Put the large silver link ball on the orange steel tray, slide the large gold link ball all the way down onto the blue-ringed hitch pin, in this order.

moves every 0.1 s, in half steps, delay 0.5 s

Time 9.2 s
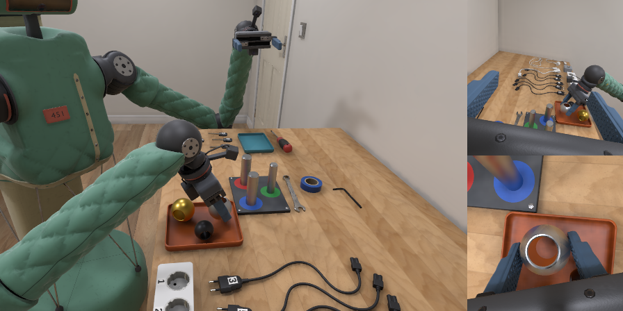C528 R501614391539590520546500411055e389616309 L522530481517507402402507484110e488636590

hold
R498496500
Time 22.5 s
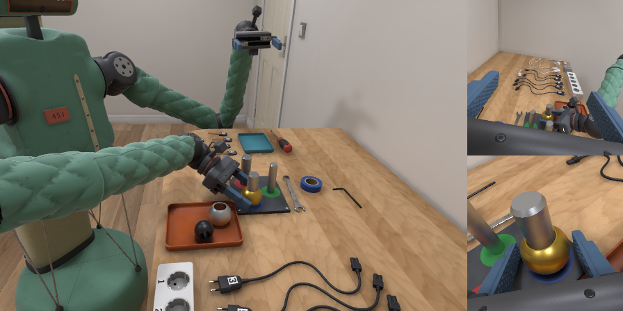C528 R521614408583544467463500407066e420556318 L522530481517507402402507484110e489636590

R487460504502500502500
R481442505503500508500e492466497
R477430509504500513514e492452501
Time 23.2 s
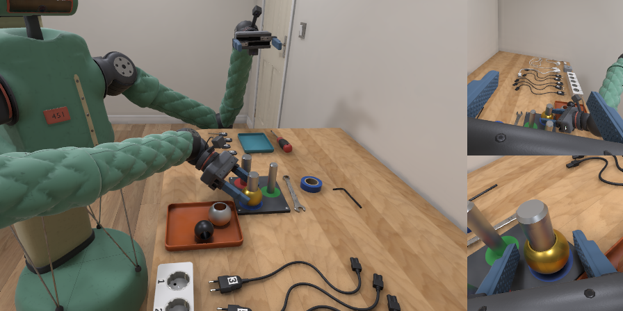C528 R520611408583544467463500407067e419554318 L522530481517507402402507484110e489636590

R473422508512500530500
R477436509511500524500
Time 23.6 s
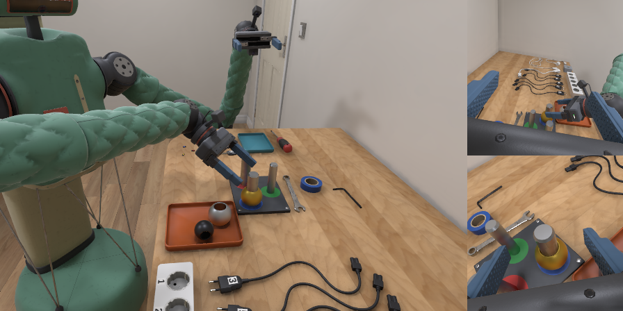C528 R515595410577556469463500407098e415542317 L522530481517507402402507484110e489636590

R492482503501500506500e503492505
Re506506503
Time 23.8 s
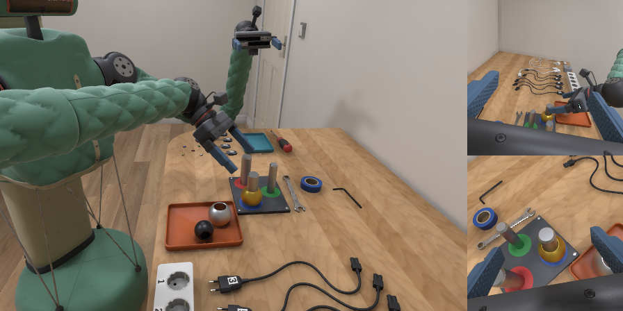C528 R512587411570566472463500407109e413537317 L522530481517507402402507484110e489636590

hold
R498496498
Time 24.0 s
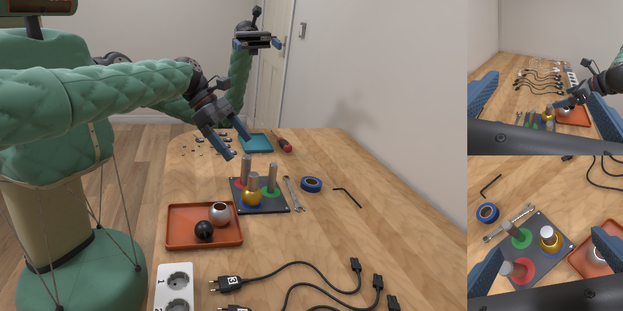C528 R510580412563573474463500407109e412533317 L522530481517507402402507484110e489636590

hold
hold
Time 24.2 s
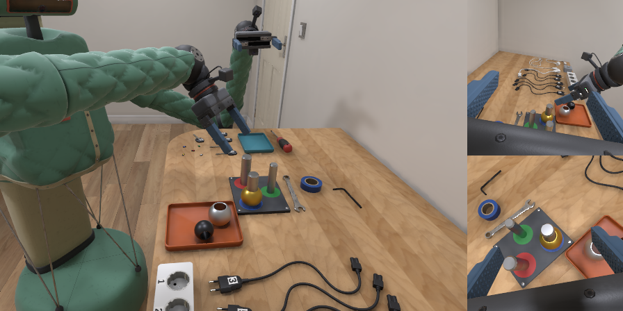C528 R509576413560576476463500407109e411530318 L522530481517507402402507484110e489636590

hold
hold
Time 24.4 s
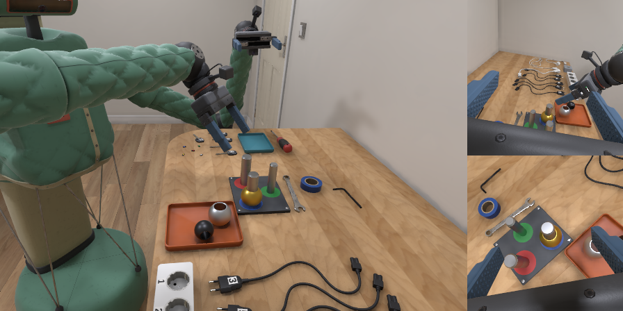C528 R508576413559577476463500407109e412530318 L522530481517507402402507484110e489636590

hold
hold
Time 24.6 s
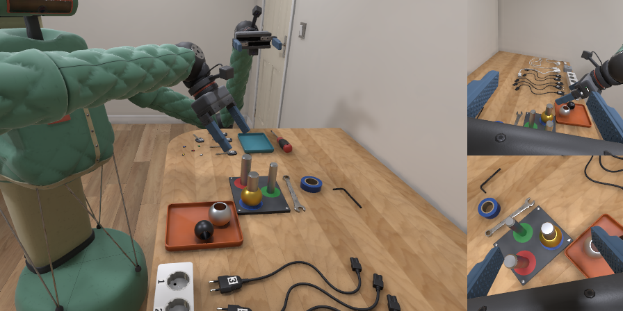C528 R509576413559577476463500407109e412530318 L522530481517507402402507484110e489636590

hold
hold
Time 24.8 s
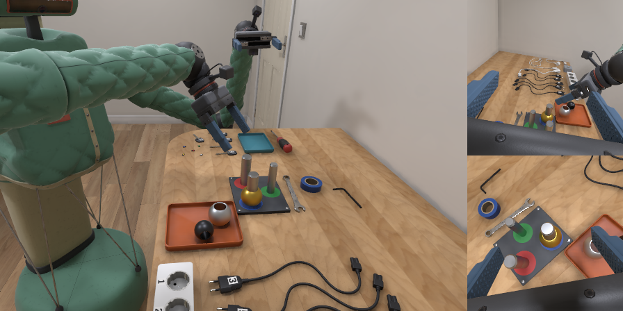C528 R508576413559577476463500407109e412530318 L522530481517507402402507484110e489636590

hold
hold
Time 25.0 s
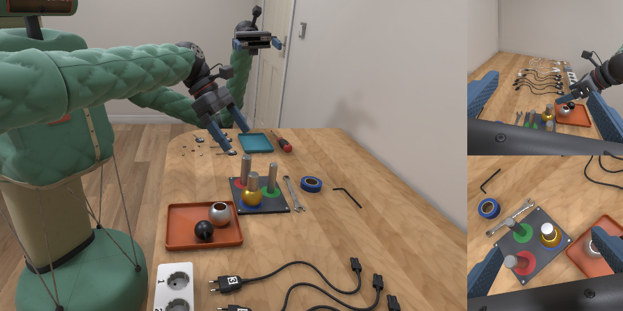C528 R509576413559577476463499407109e412530318 L522530481517507402402507484110e489636590

hold
hold
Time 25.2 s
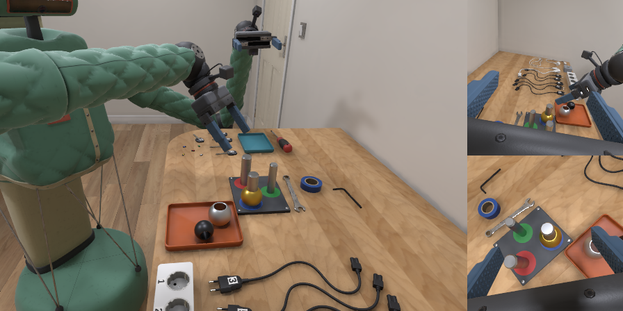C528 R509576413559577476463499407109e412530318 L522530481517507402402507484110e489636590

done
